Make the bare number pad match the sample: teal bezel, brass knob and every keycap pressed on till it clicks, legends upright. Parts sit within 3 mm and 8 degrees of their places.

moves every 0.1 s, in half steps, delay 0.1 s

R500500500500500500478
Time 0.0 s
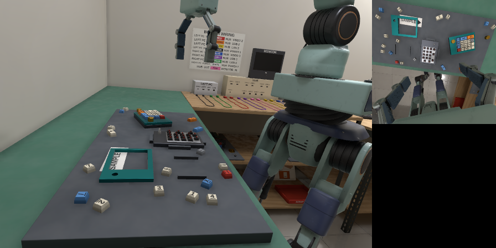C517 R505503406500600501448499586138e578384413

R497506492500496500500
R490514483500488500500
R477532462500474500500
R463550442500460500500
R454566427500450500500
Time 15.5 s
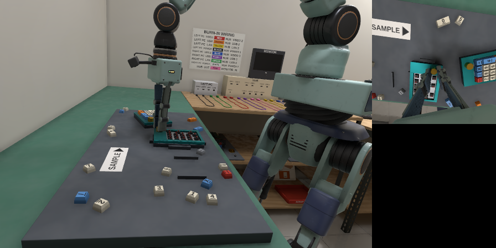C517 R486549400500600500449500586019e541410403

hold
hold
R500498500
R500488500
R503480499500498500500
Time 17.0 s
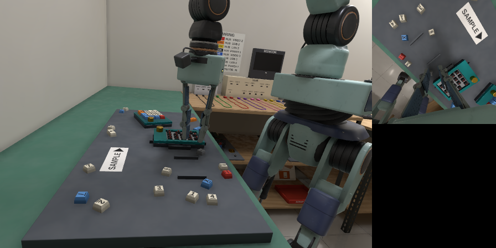C517 R511545371500600500403500524027e553401395

R570514419500436500500
R562520428500444500500
R546520445499458497500
R528516468499474497500
R513508484498488499500
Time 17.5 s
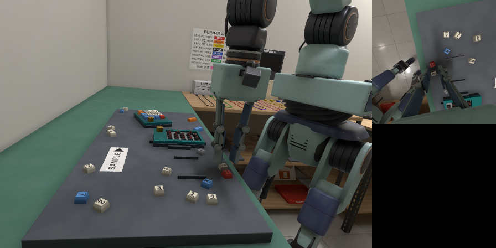C517 R527549352500600500403500474027e558402385

hold
hold
hold
R497514497
R496526494
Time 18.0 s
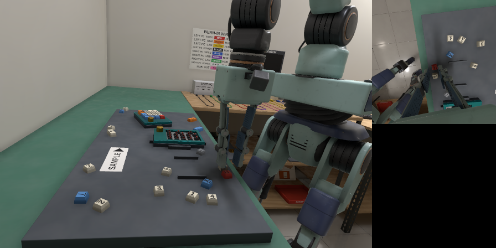C517 R528549351500600500404500471027e557402384

R496524494
R499514497
hold
hold
R500500500500500500473
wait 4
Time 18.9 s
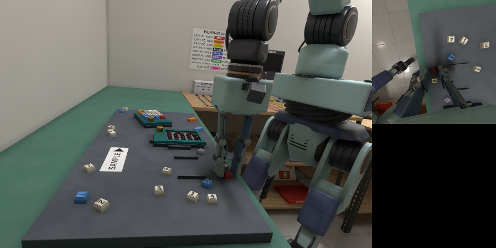C517 R527554350500600500404500471027e555406382

hold
hold
hold
hold
hold
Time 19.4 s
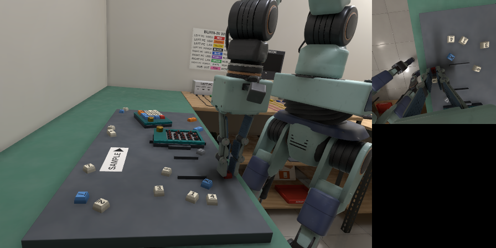C517 R527554350500600500404500471014e555406382

hold
hold
R499484502500502500500
R496468505500510500500
R490458513500530500500
R483456521500552500500
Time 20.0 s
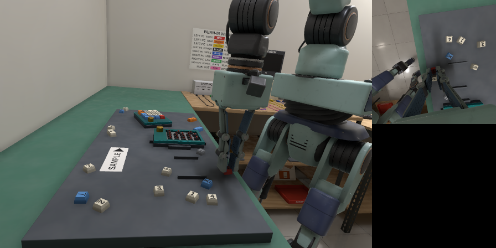C517 R527550351500600500403500474014e557403383

R475470529501574498500
R470490535501590498500
R467500538500596500500
R464500539500598500500
R466500540502598501500
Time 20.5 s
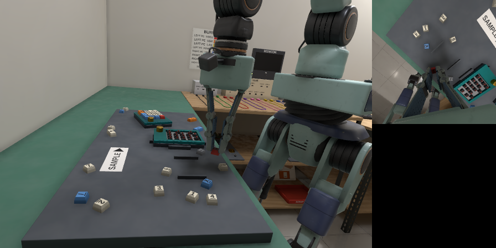C517 R520544359500600500410500543014e560400386

R467500538502598501500
R465500538500598500500
R464500539500598500500
R466500540500598500500e499512482
R467500538502598501500
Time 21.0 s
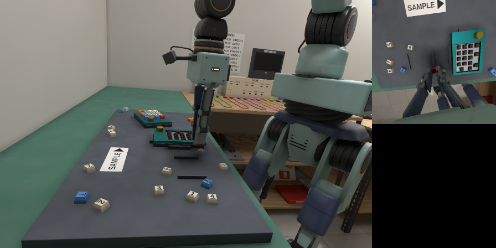C517 R511544370500600500481500598014e559401384

R468500536502596501500
R464500539500598500500
R467500538499596502500
R466500540500596500500
R468500536500592500500
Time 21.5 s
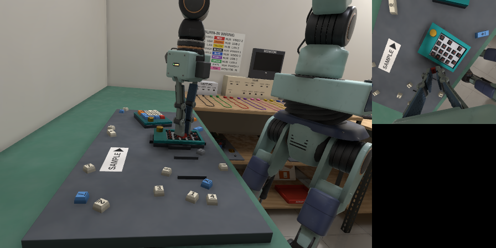C517 R501544380500600500567500574014e558405379

R468502535500586500500
R477500525502564501500
R488500514502540501500
R495500507500520500500
hold
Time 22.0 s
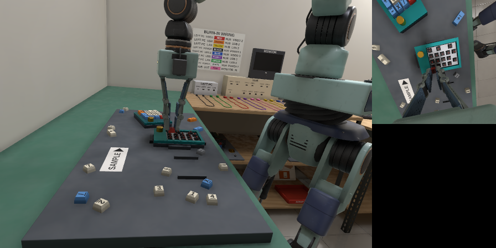C517 R495544388500600500599500516014e555410376

hold
hold
R500512500
R500522500
R498524499
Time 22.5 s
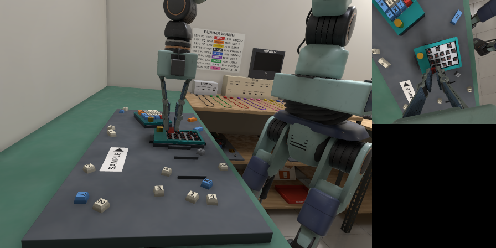C517 R495545388500600500599500514014e554411376

R498518499
R500518500
R500518500
R500516500
hold
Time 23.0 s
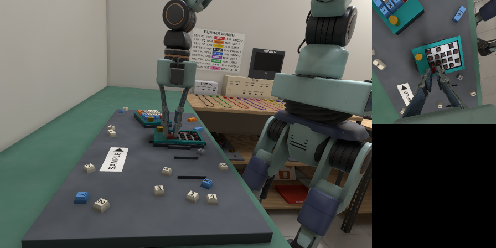C517 R494549388500600500599500514014e552413376

hold
R500506500
R500500500500500500510
R500498500500500500507
hold
hold
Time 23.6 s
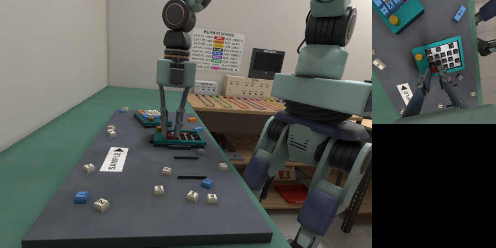C517 R494549388500600500599500514021e552413376

R500498500
R500490500
R497484497500498500505
R485484483500492500500
R472490467500484500500
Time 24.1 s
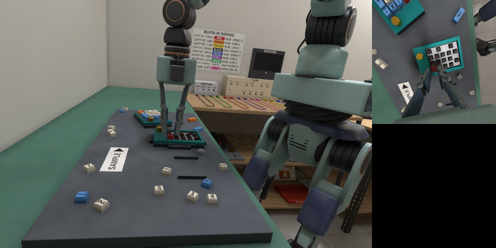C517 R494547388500600500599500514022e553412376

R452496443500472500500
R435500426500462500500
R427500416500458500500
R425500415499456502500e473554476
R425500415499456502500
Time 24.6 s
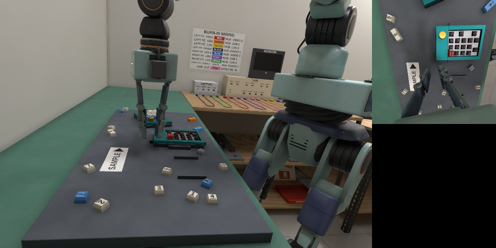C517 R480546372501600500591499541026e549420371

R424502412499456502500
R428510416499458502500
R434516423497460501500
R451516445497472501500
R468512467497484503500
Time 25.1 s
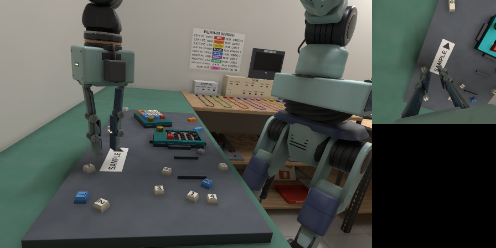C517 R462548349501600501568498573026e539440368

R485506485497492503500
hold
hold
hold
R500512500
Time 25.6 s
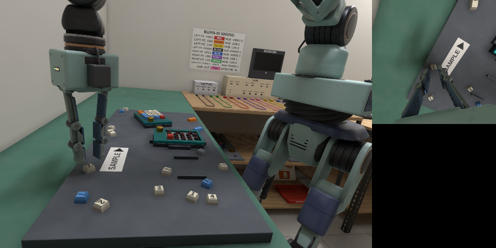C517 R457550345500600500562500578026e536446369

R500526500
R500524500
R498514499500500500474
hold
hold
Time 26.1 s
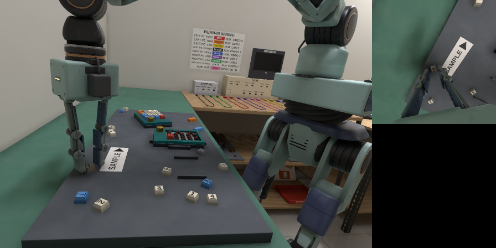C517 R457554345500600500562500578026e535448369

R500500500
hold
hold
R500498500
R502484501
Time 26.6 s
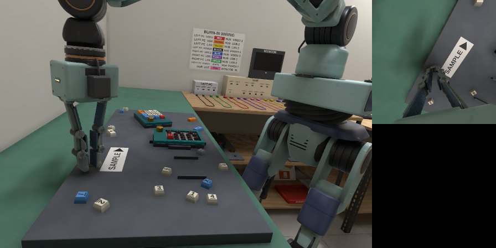C517 R457554345500600500562500578013e535448369

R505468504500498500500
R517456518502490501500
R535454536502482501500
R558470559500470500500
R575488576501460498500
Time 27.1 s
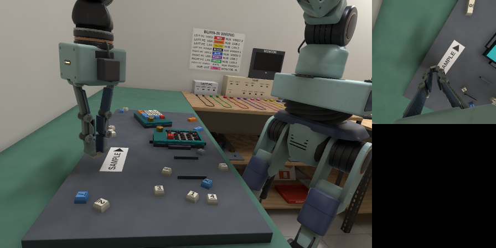C517 R461546349499600500556501583013e539437369

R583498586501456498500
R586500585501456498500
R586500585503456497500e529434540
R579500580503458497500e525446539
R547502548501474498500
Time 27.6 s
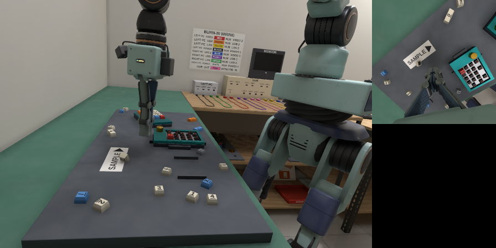C517 R483544371499600499519501598000e548413379

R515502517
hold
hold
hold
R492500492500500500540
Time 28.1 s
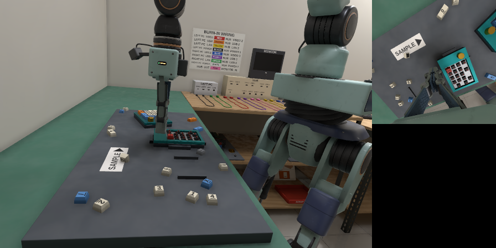C517 R489544377499600499508501600000e550409383

R483502482
R472504469
R462508461
R466508467
R477506477501500498500
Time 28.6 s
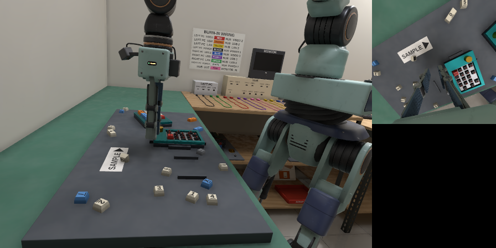C517 R483545371500600500508500600033e547414380

R489502489
hold
R500500500499500502500
hold
hold
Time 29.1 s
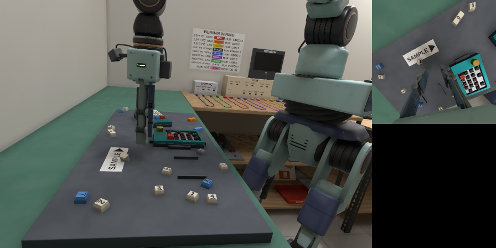C517 R480546368500600500508500600040e546417378

R500494500500498500500
R498488499500492500486
R494488493500476500500
R488494487500456500500
R483498482500436500500
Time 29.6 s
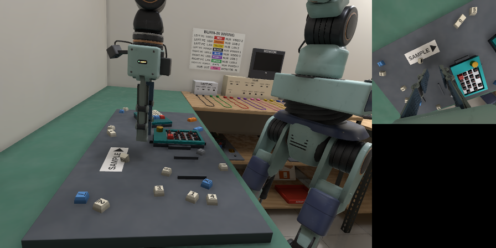C517 R479544368500600500499500600029e546416379

R481500479500420500500
R479500476500410500500
R478502474500408500500
R479502476500416500500
R482502480499424502500
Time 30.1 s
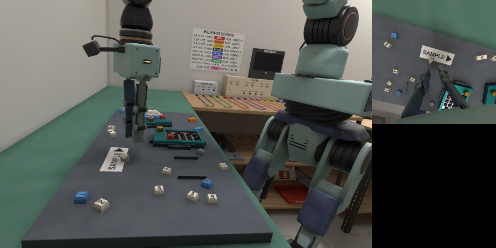C517 R474544362501600500432500573026e541419383

R487502484499442502500
R491502490500466500500
R497502497500484500500
R498502499
hold
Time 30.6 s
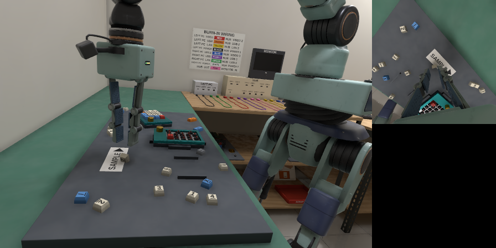C517 R471544358500600501406500535026e537422385

R500500500
R500502500501500498500
R499506497511500494500
R498512495525502491500
R497514492531502489500
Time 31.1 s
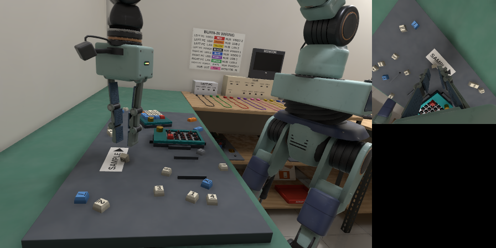C517 R471545358502600504406501535026e537424384

R496514494533502488500
R495516496531500487500
R497518492531500489500
R497520497519500495500
R501522498
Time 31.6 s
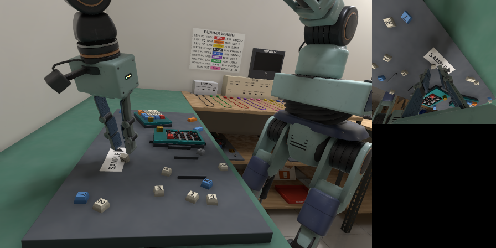C517 R470549356513594532407500536026e533448371

R499522502500500500500
R500522500
R500514500
R500504500
hold
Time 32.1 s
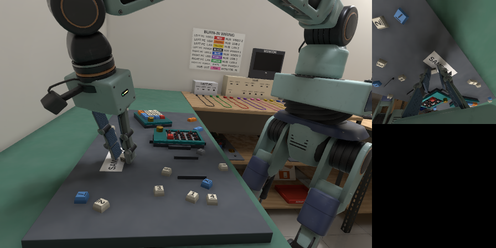C517 R470554356514593535407500536026e532455370

R500500500500500500474
hold
hold
hold
hold
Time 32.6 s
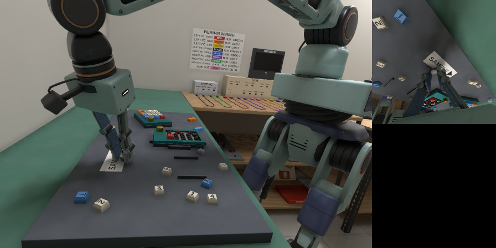C517 R470554356514593535407500536017e532455370

hold
hold
hold
R500494500
R500486500
R500484500
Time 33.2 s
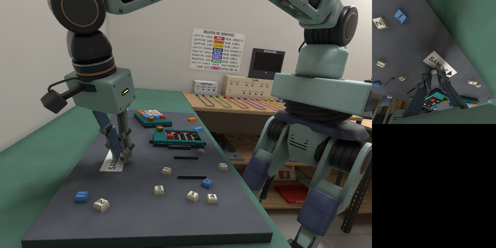C517 R470553356514593535407500536017e532454370

R500486500499502502500
R502490501490506509500
R508494501481512516500
R513496501476514521500
R511498500476516522500e531414513
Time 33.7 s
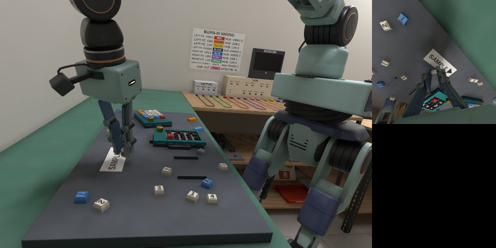C517 R471551357508596525409496542017e535442372

R511498500476516521500e531426515
R510498502478516521500e526434521
R510500502478514521500e522442524
R511500500476514521500
R511500500476516521500
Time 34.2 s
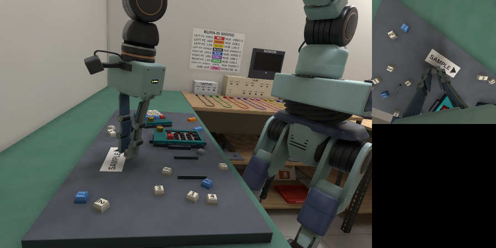C517 R474550357489599504418489556017e542423377

R508500501476516521500
R508502501476514521500
R511502500476514521500
R511502500478516521500
R511502500478516521500
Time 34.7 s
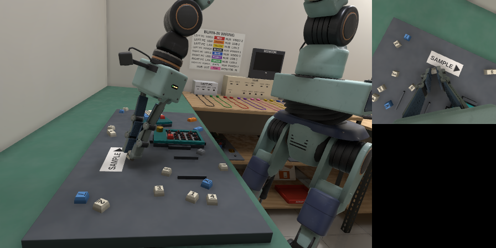C517 R477551356469594485429488570017e545413386

R509502499476514521500
R508502501476514522500
R509504499476514521500
R510504497476514521500
R510502497478514521500
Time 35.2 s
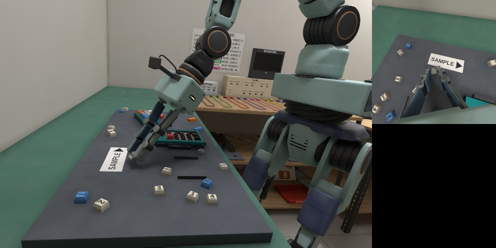C517 R479551356448581472442492581017e539412399

R510504497476514522500
R508504497476514522500
R508506497478514521500
R505510498487508512500
R503514499
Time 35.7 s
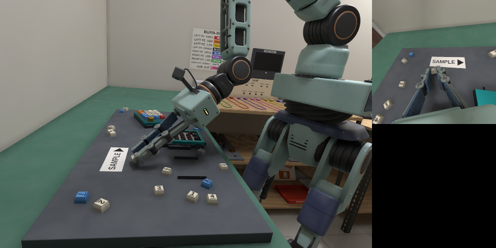C517 R482553355430563465455500589017e531422404

R500512500
R500510500500500500510
R500506500499500502509
hold
R499500502
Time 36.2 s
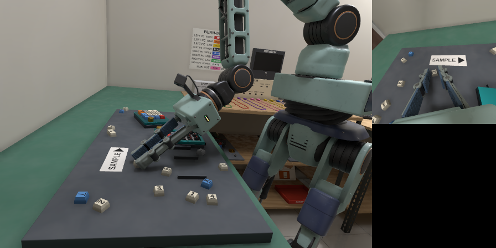C517 R482555355430561464455500589026e528427403

R499498502
R500490500
R500482500
R500476500
R500478500502500496500
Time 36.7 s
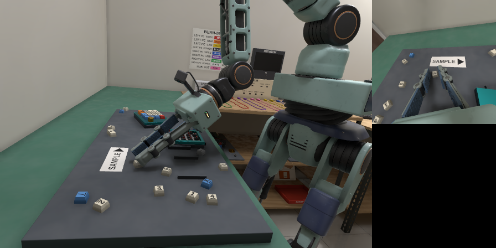C517 R482552356429561464455500589026e529425404

R498486499508500486500
R496492498514500476500
R496494498514500471500
R498494499515502469500
R498494499516502467500
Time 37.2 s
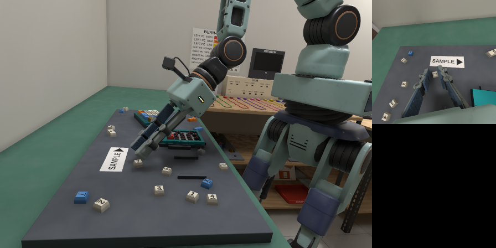C517 R481549356442576471455500589026e537414403

R497494497516500467500
R497496497515500469500
R496494494515500469500
R497494492515500469500
R495496496515500469500
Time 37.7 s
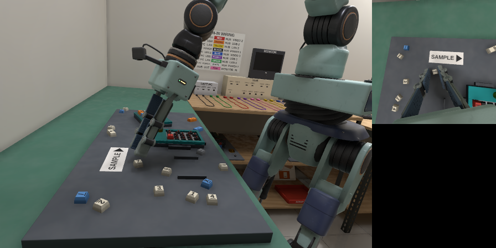C517 R480548355467593483455501589026e548409388

R496496498515500469500e512536434
R496498498517500470500
R497498497517500470500
R496500498516500472500
R497500501510500480500
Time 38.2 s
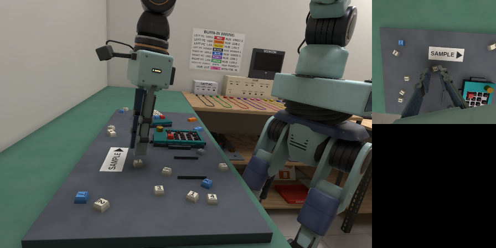C517 R479547354494600497455500589026e550418372

hold
hold
hold
R501494498499504502500
R501488498500512500500
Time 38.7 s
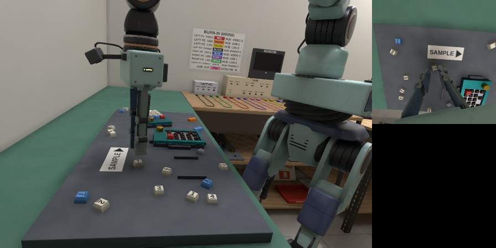C517 R479547354500600500455500589026e547423370

R500488500500534500500
R500496500500560500500
R502500501500582500500
R503500499500596500500
R502500501500602500500
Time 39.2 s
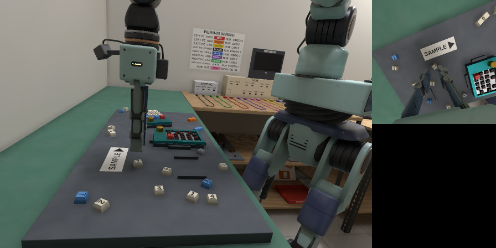C517 R479545354500600500505500600026e550423367

R502502501501602498500
R502512501501600498500
R500518500500594500500e512526470
R502520501500570500500e507524477
R500518500499544502500e503516486
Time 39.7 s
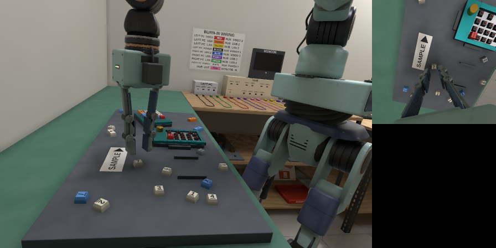C517 R480547354500600500582500558026e553428360

R500512500499520502500
R500504500500506500500
hold
hold
R500512500
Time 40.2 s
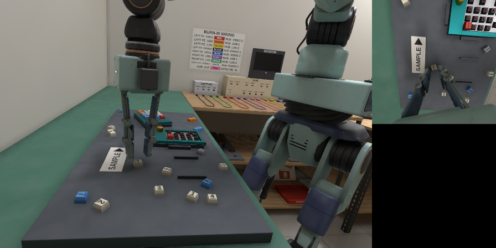C517 R480549354500600500589500545026e554430358

R501524498
R501524498
R501514498
hold
hold
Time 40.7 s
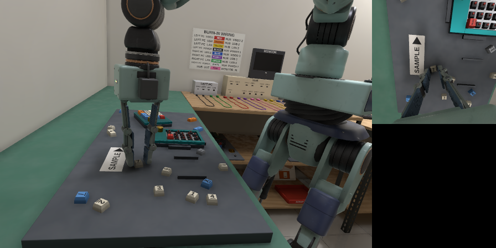C517 R480554354500600500589500546026e552433358

R499500502500500500474
hold
hold
hold
hold
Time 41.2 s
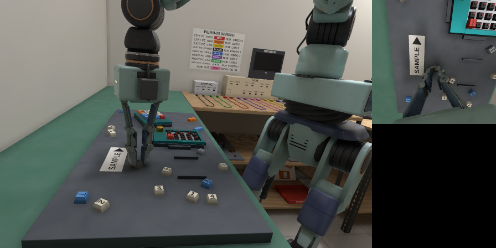C517 R480554354500600500589500546013e552433358

hold
hold
hold
R500488500
R503472503500496500500
R511456515500484500500
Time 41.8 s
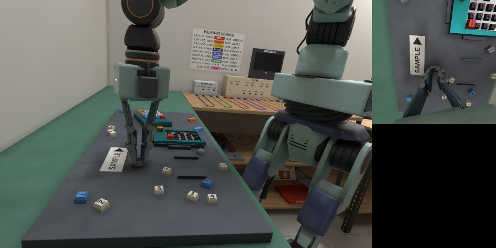C517 R480552354500600500589500546012e553432358

R521452533500466500500
R533466557500444500500
R544486577501424498500
R551498586501414498500e501442555
R554500589500408500500
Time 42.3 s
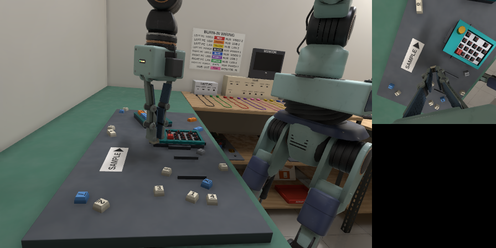C517 R488544368500600500557501583012e556417367

R551500586500412500500
R545500579503420499500
R533500557503442499500
R522500535503462499500
R511500515501482498500
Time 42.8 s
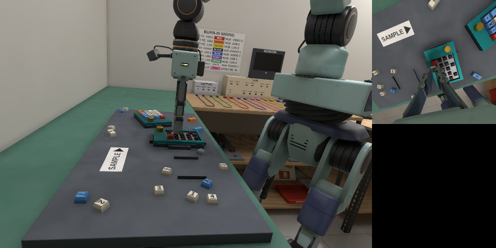C517 R499544388499600500491500600012e555405384

hold
hold
hold
R497512501
R497524501500498500500
